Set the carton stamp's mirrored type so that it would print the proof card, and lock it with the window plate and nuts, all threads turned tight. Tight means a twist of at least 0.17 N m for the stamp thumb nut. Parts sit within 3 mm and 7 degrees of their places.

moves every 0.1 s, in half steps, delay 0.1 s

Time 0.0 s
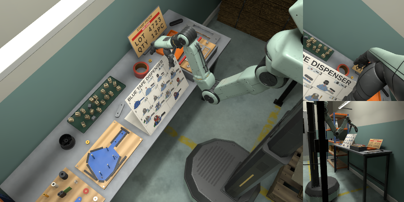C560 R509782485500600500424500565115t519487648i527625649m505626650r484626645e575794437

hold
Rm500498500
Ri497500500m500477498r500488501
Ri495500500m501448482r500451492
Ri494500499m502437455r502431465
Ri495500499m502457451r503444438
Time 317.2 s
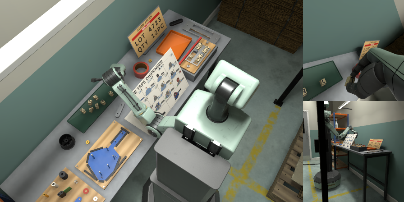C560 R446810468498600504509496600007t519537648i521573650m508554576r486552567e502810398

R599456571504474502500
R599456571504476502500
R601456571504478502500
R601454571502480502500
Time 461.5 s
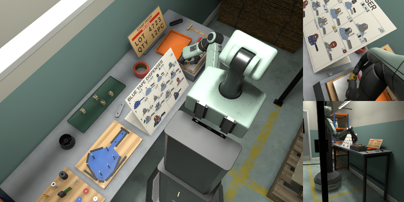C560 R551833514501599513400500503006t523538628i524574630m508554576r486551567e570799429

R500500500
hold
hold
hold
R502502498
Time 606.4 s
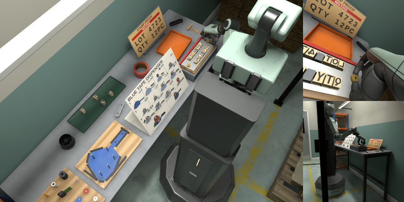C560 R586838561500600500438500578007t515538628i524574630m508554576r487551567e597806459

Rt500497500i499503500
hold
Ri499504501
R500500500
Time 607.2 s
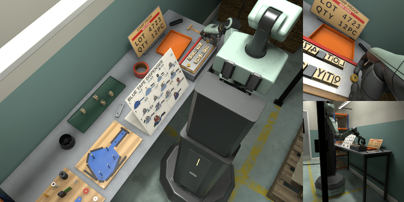C560 R586838561500600500429500570013t515534628i523578630m508554576r487551567e597805461

R498502502498424500500
R500502502500428500500i500500501
R498502500500440500500t508500501m499498513r500497512
R498502498500466500500t507504501i500496501
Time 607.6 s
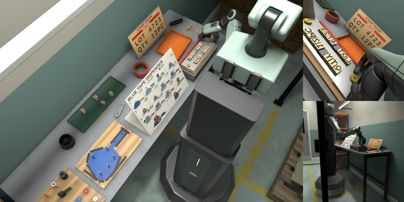C560 R586838561500600500404500529013t515534628i523578630m508554576r487551567e601796474

R502502498t505504501
Rt502499500i501496501m500501503
R500502500i500496501
Rt501503498i500497499
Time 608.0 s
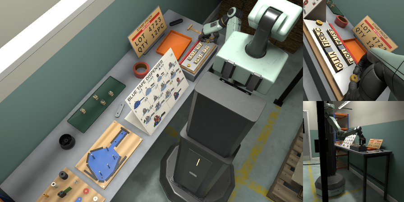C560 R586838561500600500401500513009t521536629i524575630m508552589r487548579e602793479

Rt501512495i501491495m500500497r500501497
Rt502519492i503485491m500500496r500500496
R502502500500506500500t502519492i503484491m500500496
R502502500500526500500t502519492i503482491m500500496r500500497
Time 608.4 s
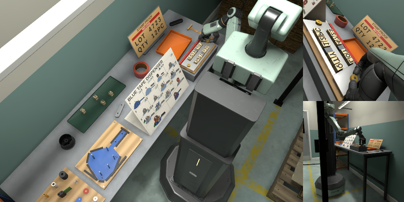C560 R586838561500600500401500514006t522537628i524573630m508553586r487548576e602793478

R502502500500550500500m500500496r500500497
R504502500500568498500t504519491i504482490m500500496r500500497
R506502501500578498500m500500496r500501497
R506502501500574500500m500500496r500501497
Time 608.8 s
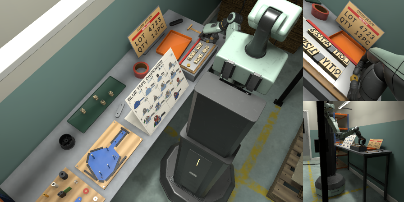C560 R586838561500600500414500552005t519538628i524572630m508553581r487548572e600800470

R506502501500560500500
R508502503502536500500m500501497r500501497
R508502503
R508502503500506498500
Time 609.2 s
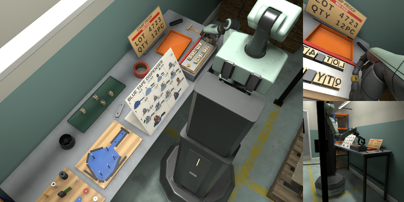C560 R586838561499600500437500577005t515538628i525572630m508553577r487550569e597806460

Rt511519491r499502499
hold
Rt509514494i502487493r500501500
Rt503505498i500495498r501499500
Rt499500500i499500500
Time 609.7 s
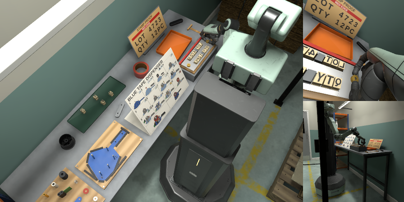C560 R586838561500600500437500578006t516538628i526572630m508554576r486552567e597806459

Rt499499500i499501500r500499500
Rt500498500
Rt500498500i500501500
R502502500t500497500i500503500
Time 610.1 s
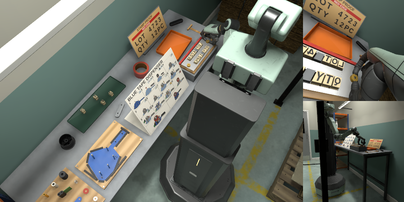C560 R587838561500600500438500579008t515537628i525574630m508554576r486551567e597806459

R502502500500500500500i500504500
hold
R500500502i499503501
R500500502500496500500
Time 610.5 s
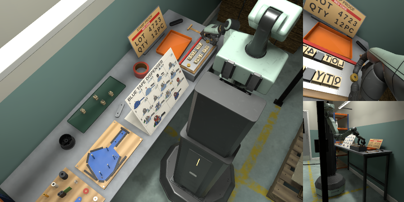C560 R587838561500600500438500579012t515534628i525577629m508554576r486551567e597806459

R498500502500476500500
R498500502500454500500i500501501
R498502502500434500500i500500501
R498502502500424500500
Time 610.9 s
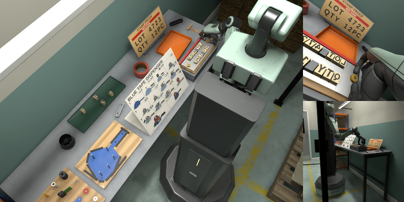C560 R586838561500600500425500566013t515534628i525578630m508554576r486551567e598804464

R498502502498428500500
R498502500498440500500t507500501i498500501m500499514r500498512
R500502498500466500500t507504501i499496501
R502500498m500500510r500499509
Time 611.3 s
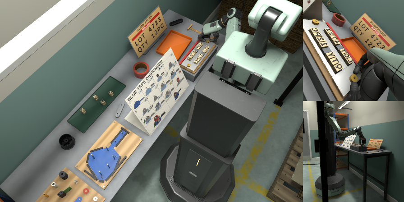C560 R586838562500600500401500515011t519534628i524577630m508552584r487549574e601794477

Rt502499500i500496501
Rt501499499i500500501
Rt501507497i501493497m500500498r500500499
Rt502515494i503487493m500500496r500500496
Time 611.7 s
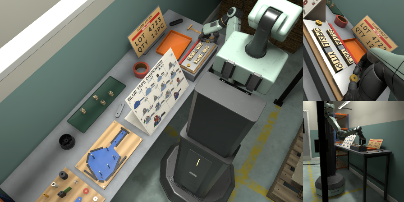C560 R586838561500600500401500514009t522535628i524574631m508552590r487548579e602793479

Rt503520491i504482490
R500502500500504500500m500500496r500500496
R500502498498524500500i501481490m500500496r500500497
R502502496500550500500m500500496r500500497
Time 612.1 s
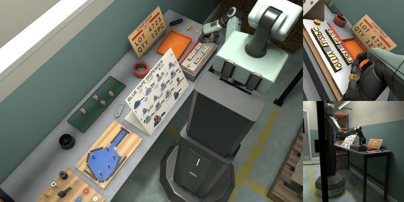C560 R586838562500600500402500518005t523538628i531572630m508553584r487548575e602793478

R502502498502570498500i499481489m500500496r500501497
R504504500500578498500t506518491m500500496r500501497
R506502501500574500500
R508502501500560500500i503482490m500501497r500501497
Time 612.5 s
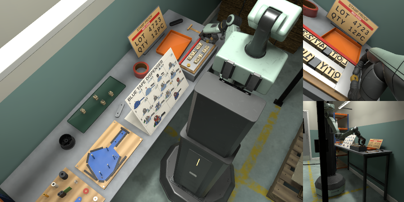C560 R586838561500600499423500564005t518539628i525573630m508553579r487549571e599802466

R508502501502536500500
hold
Ri498482489m500501499r500502499
R500504498
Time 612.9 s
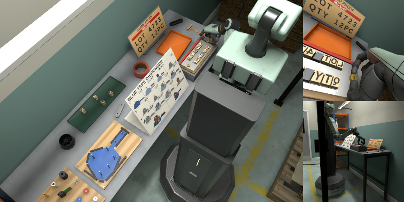C560 R587838561499600500438499578005t520539628i530572630m508554577r486550568e597806460

Rt505514494i497485492r500501500
Rt502505498i499495498m500499500r500499500
R502504500t501500500i501500500
R504504502t502499500r500499500
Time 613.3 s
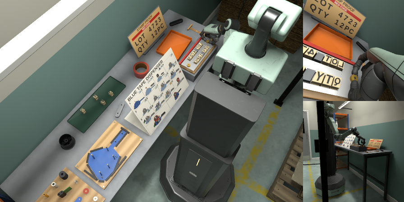C560 R586837561499600501438499578005t518539628i528573631m508554576r486552568e597806459

Rt502498500i501501500
R500502500i501501500
Rt502496501i500505501m500500503r500499503
Rt501496501i499506501
